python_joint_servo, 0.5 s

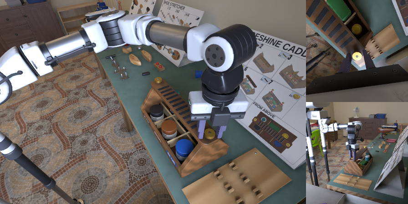R joints 0 94 85 91 85 96 -142, 626 -389 157, 0 1 -100, 78 -63 -1, 35. Torso joints 595. Base. Camera 369 -539 514, 41 63 -66, 79 -61 -9
arm.servo_j([-0.005, 1.649, 1.482, 1.590, 1.488, 1.672, -2.479])
arm.gripper.move(0.035)
torso.move(0.595)
base.move(0.000, 0.000, 0.000)

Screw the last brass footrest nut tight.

arm.servo_j([-0.006, 1.654, 1.486, 1.591, 1.484, 1.666, -2.618])
arm.gripper.move(0.000)
